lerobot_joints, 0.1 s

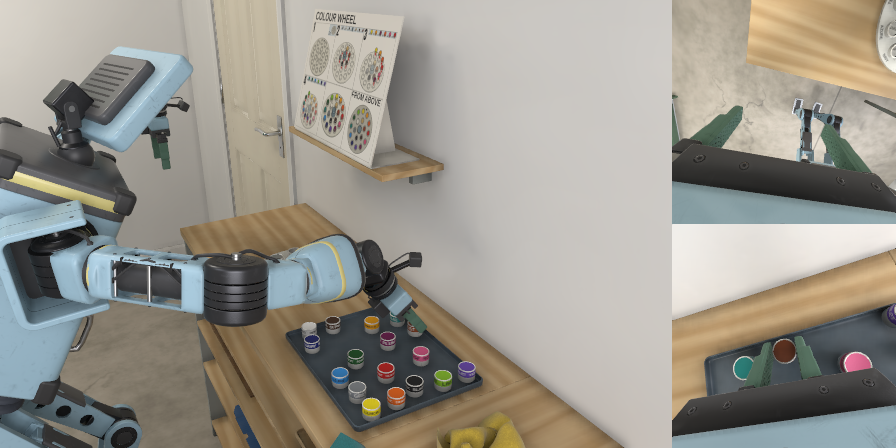R joints 123 52 -107 82 -112 48 46, 697 -387 41, 59 -5 -81, -7 -100 0, 31. L joints 155 74 -89 124 -61 112 -124, 348 346 264, 0 0 -100, 0 -100 0, 110. Torso joints 364. Base. Camera 100 -1290 717, 39 83 -39, 90 -44 -4
{"right_j1.pos": 123.5, "right_j2.pos": 52.1, "right_j3.pos": -106.9, "right_j4.pos": 82.2, "right_j5.pos": -112.3, "right_j6.pos": 48.0, "right_j7.pos": 46.2, "right_grip.pos": 28, "left_j1.pos": 154.8, "left_j2.pos": 74.1, "left_j3.pos": -89.1, "left_j4.pos": 124.4, "left_j5.pos": -61.4, "left_j6.pos": 111.9, "left_j7.pos": -123.9, "left_grip.pos": 100, "t1.pos": 364.2, "forward.pos": 0.0, "left.pos": 0.0, "turn_left.pos": 0.0}

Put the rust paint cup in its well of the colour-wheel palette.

{"right_j1.pos": 126.4, "right_j2.pos": 51.9, "right_j3.pos": -106.4, "right_j4.pos": 85.6, "right_j5.pos": -111.7, "right_j6.pos": 51.3, "right_j7.pos": 47.2, "right_grip.pos": 0, "left_j1.pos": 154.8, "left_j2.pos": 74.1, "left_j3.pos": -89.1, "left_j4.pos": 124.4, "left_j5.pos": -61.4, "left_j6.pos": 111.9, "left_j7.pos": -124.0, "left_grip.pos": 100, "t1.pos": 364.4, "forward.pos": 0.0, "left.pos": 0.0, "turn_left.pos": 0.0}
